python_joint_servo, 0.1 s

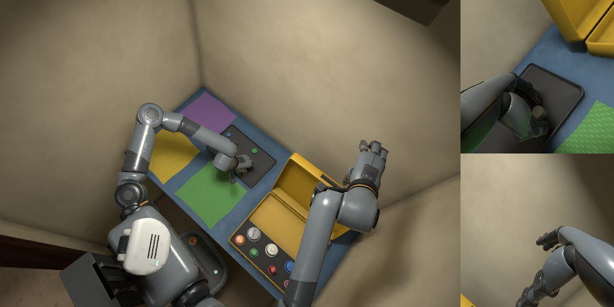R joints -30 145 61 79 122 -44 17, 648 -205 565, 44 16 -88, 83 29 47, 96, tips 17 -13 122, 29 106 123, 6 107 125, -18 107 121. L joints 94 66 -106 108 -121 41 -111, 548 124 21, -1 1 -100, -98 20 1, 32, tips 17 -23 124, 26 -72 125, 6 -71 125, -13 -40 67. Torso joints 580. Camera 189 -209 1261, 27 33 -91, 77 -63 0
right.servo_j([-0.529, 2.534, 1.062, 1.381, 2.122, -0.775, 0.291])
right.gripper.move(0.096)
right.move_thumb(0.017, -0.013, 0.122)
right.move_index(0.029, 0.106, 0.123)
right.move_middle(0.006, 0.107, 0.125)
right.move_ring(-0.018, 0.107, 0.121)
left.servo_j([1.636, 1.150, -1.858, 1.880, -2.114, 0.711, -1.935])
left.gripper.move(0.032)
left.move_thumb(0.017, -0.023, 0.124)
left.move_index(0.026, -0.072, 0.125)
left.move_middle(0.006, -0.071, 0.125)
left.move_ring(-0.013, -0.040, 0.067)
torso.move(0.580)

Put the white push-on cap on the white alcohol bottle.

right.move_index(0.029, 0.106, 0.124)
left.gripper.move(0.026)
left.move_thumb(0.017, -0.027, 0.124)
left.move_index(0.025, -0.066, 0.125)
left.move_middle(0.006, -0.066, 0.125)
